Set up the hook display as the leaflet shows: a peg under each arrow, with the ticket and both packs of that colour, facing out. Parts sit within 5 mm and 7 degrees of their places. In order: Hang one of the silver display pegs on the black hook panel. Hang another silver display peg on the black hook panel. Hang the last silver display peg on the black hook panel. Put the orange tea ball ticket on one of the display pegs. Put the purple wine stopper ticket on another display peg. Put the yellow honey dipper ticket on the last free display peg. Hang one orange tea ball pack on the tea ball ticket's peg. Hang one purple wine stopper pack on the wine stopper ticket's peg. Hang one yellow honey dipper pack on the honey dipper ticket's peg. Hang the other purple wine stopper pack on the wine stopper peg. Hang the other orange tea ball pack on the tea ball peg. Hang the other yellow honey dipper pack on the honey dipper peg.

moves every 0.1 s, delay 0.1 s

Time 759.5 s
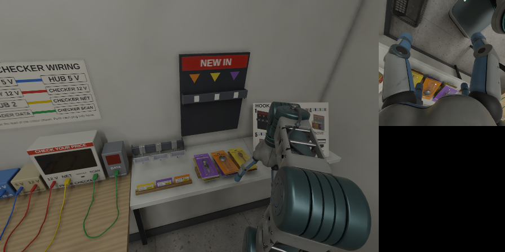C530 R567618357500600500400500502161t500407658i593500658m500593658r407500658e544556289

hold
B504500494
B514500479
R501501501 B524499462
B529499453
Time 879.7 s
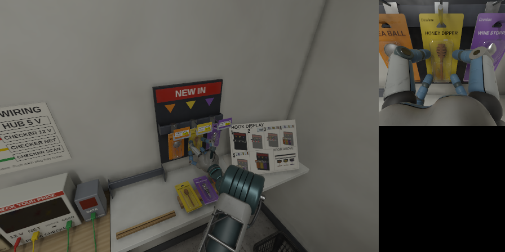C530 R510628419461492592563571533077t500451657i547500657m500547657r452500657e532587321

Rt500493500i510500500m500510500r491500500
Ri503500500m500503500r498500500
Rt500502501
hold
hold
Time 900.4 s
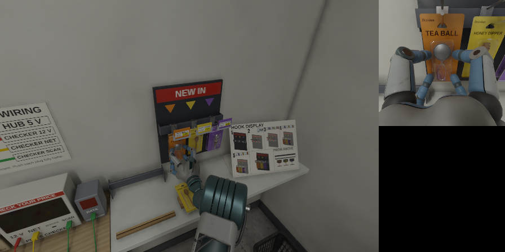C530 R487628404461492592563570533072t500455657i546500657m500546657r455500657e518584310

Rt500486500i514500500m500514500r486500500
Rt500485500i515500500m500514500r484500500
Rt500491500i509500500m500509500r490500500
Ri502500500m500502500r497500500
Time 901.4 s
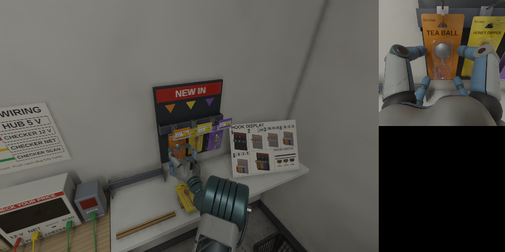C530 R489629401461495592564570531092t500445658i556500657m500555657r445500658e519581307

R511504474483500493500t500504500i495500500m500495500r505500500
R511506475479500491500t500508499i488500499m500488499r512500499
R510508476477500490500t500502500i497500500m500498500r502500500
R509511479476500489500
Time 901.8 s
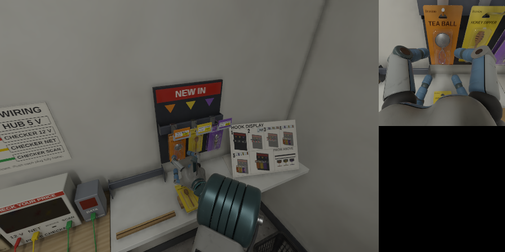C530 R493632390462524589572569513077t500452657i547500657m500547657r453500657e514564292

R509513483475500489500
R508516487475501489500
R508518491476501489500
R506519493476500490500
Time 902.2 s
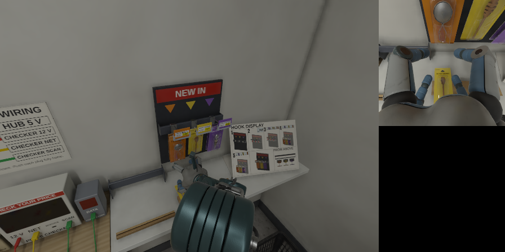C530 R496639384468558575582557490082t500449658i550500657m500551657r449500658e506558282

R505520494476500490500
R505520494476500489500
R504520493476500489500
R504521494477500490500
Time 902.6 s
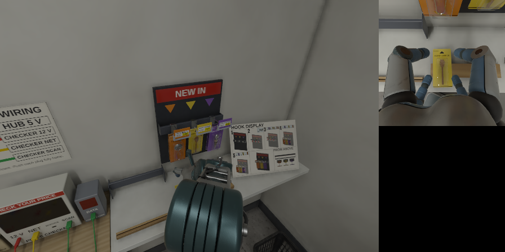C530 R499649380479584550589538473083t500449658i550500657m500551657r449500658e504558286

R504520494478500490500
R503517495481500492500e497510525
R502513496485500494500e497510521
R501509497490500496500
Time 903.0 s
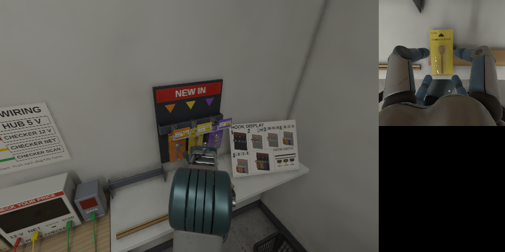C530 R500656377489596524592519465083t500449658i550500657m500551657r449500658e503562297

R501505499495500497500
hold
hold
R500500500500500500500
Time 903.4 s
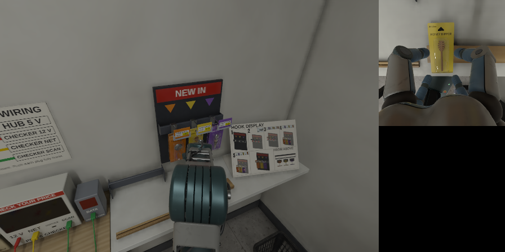C530 R501657377492598520592515464083t500449658i550500657m500551657r449500658e503563299

hold
R500501500499500500500
R499507502497499499500
R499514504494499497500
R498521505491499496500
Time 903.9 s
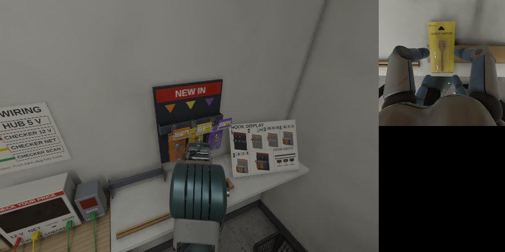C530 R500660377494599515593511464083t500449658i550500657m500551657r449500658e502564303

R497524506490498496500
R498524505491498496500
R499521503494499497500
R500515501497500498500
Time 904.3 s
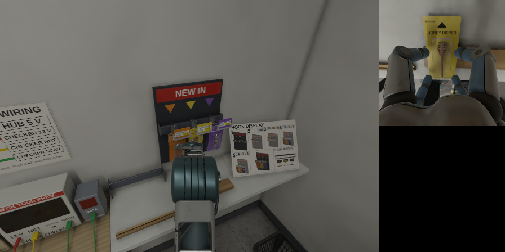C530 R500670379499600502594502465083t500449658i550500657m500551657r449500658e501570314

R500509501498500499500
R500505501
hold
R500502500i501500500
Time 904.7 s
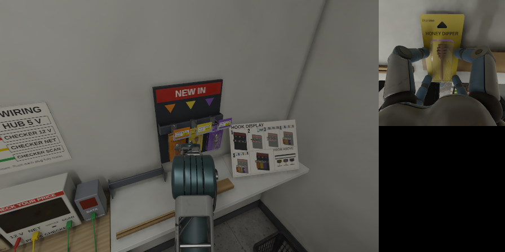C530 R499672379500600500594500466082t500450658i550500657m500551657r449500658e501571317

hold
Rt500505500i496500501m500495501r505500500
hold
Rt500505500i495500500m500495500r505500500
Rt500501500i495500500m500495500r505500500
Ri494500500m500494500r505500500
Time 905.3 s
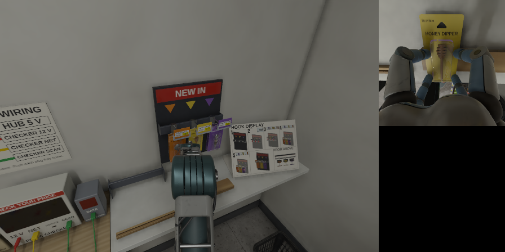C530 R500672379500600500594500466075t500454658i547500658m500548658r453500658e501571317

Ri499500500m500495500r505500500
Rt500504499i494500499m500495499r506500499
Rt500513497i482500495m500483495r517500495
Rt500520494i471500490m500472490r529500490
Rt500521493i468500488m500469488r532500488
R500500499t500519494m500470489
R501493499501500501500r530500489
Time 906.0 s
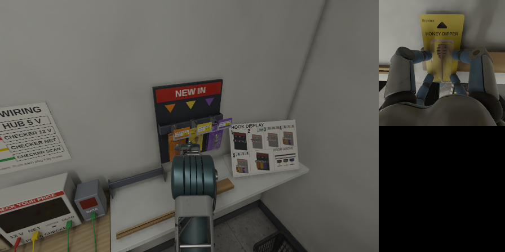C530 R499672379500600500594500466067t500457656i543500657m500543657r457500657e501571316

R501484498502500501500
R502478496506500502500
R502479494508500504500
R502484495507500503500
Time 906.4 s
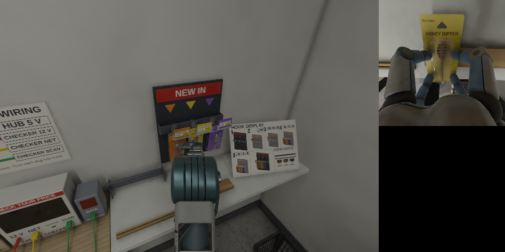C530 R500665378497600508594506466067t500457656i543500657m500543657r457500657e502566309

R502491497504501502500
hold
R500499500
R500499500
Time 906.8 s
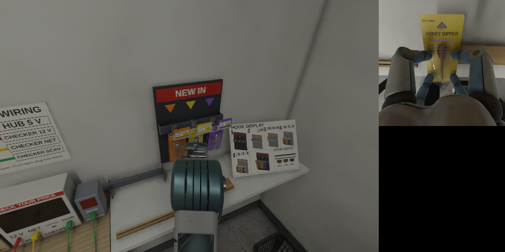C530 R500663377495599511593509465067t500457656i543500657m500543657r457500657e502565305

hold
R501499500501499500500
R504494500504500502500
R508488500509500504500
